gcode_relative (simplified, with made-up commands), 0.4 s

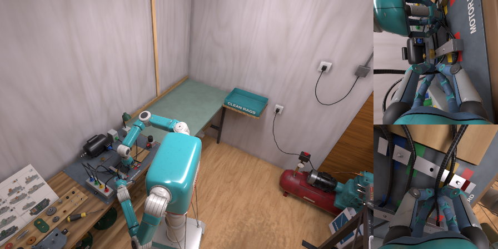R 417 -132 889, 1 -15 -99, -78 62 -10, 9, tips 0 -11 122, 11 0 122, 0 11 123, -11 0 123. L 422 10 919, 59 -73 -34, -74 -32 -59, 9, tips 0 11 123, 10 0 122, 0 -11 122, -12 0 123. Base. Camera -220 782 2226, 16 -74 -65, -97 -24 4

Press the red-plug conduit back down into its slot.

T1 G91 G1 X-13.9 Y2.8 Z3.0 A0.7 B0.1 C-7.6 S0.0
T2 G91 G1 X0.3 Y2.7 Z0.2 A0.0 B0.0 C0.0 S0.0
